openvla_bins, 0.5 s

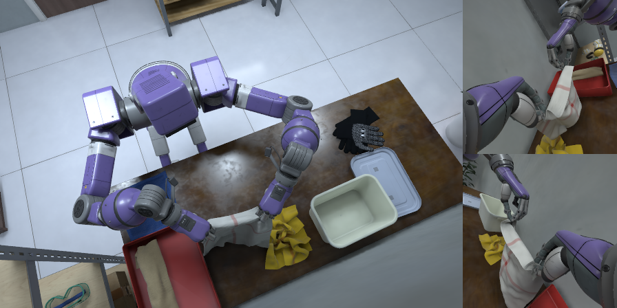R -75 241 928, 24 46 85, 83 35 -43, 0, tips 16 41 122, 23 57 125, 6 56 124, -10 43 56. L 101 183 948, -13 56 82, 45 -70 55, 0, tips 16 -44 121, 22 -54 123, 5 -55 124, -10 -43 56. Base. Camera 1200, 0 -35 -94

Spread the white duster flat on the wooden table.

128 107 95 121 138 123 0 128 128 128 128 128 128 128 128 128 128 128 128 131 106 96 117 120 124 0 128 128 128 128 128 128 128 128 128 128 128 128 128 128 128
